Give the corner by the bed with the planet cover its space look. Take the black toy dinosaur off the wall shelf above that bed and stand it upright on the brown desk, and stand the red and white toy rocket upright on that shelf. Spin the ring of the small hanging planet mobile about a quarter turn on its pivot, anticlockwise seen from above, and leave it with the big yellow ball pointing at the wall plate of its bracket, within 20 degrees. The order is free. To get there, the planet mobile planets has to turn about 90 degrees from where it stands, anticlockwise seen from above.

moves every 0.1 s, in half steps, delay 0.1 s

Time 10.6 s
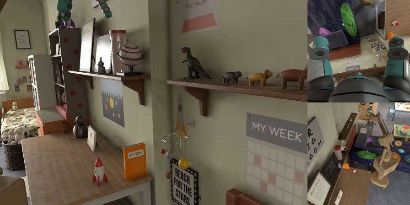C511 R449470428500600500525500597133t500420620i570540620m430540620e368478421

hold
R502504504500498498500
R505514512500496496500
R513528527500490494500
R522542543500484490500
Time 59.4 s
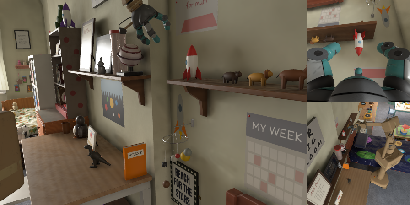C511 R503482489556579523503470595089t500445620i548528619m452527619e374419435

hold
hold
hold
hold
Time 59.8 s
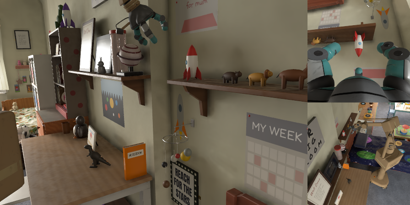C511 R501483488556580523503470595089t500445620i548528619m452527619e372418435

hold
hold
hold
hold
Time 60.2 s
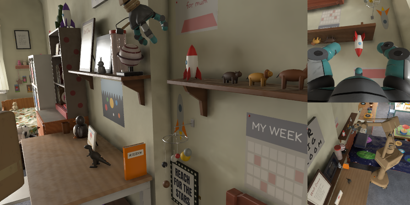C511 R501483488556580523504470595089t500445620i548528619m452527619e372418435

hold
hold
hold
hold
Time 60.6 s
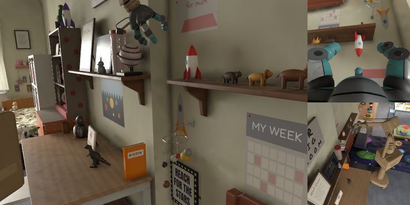C511 R501483488556580523504470595089t500445620i548528619m452527619e372418435

done
